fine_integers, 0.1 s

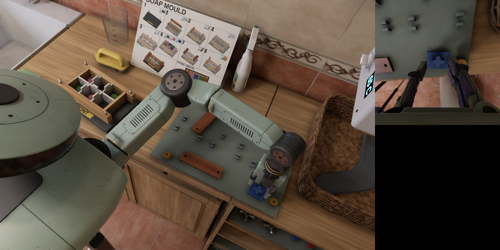R 534 -419 57, 0 0 -100, 4 -100 0, 48. Base. Camera 71 -371 911, 50 27 -82, 56 -82 7
53370,-41855,5704,-31402,-621,-1,4831,0,0,0

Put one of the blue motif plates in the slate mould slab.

53396,-41898,4704,-31405,-619,1,4831,0,-3,-5
